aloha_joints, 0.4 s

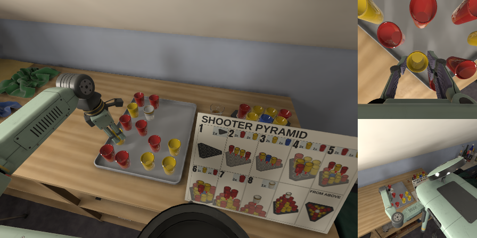R joints -103 94 88 107 79 83 42, 570 339 66, 13 -13 -98, -71 -70 0, 46. Torso joints 617. Base. Head 12 48. Camera 233 16 585, 66 14 -74, 21 -98 0
[-1.803, 1.641, 1.540, 1.866, 1.376, 1.445, 0.735, 0.38, 0.617, 0.000, 0.000, 0.000, 0.210, 0.836]

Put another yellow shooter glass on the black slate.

[-1.799, 1.706, 1.456, 1.848, 1.292, 1.509, 0.730, 0.32, 0.617, 0.000, 0.000, 0.000, 0.209, 0.835]
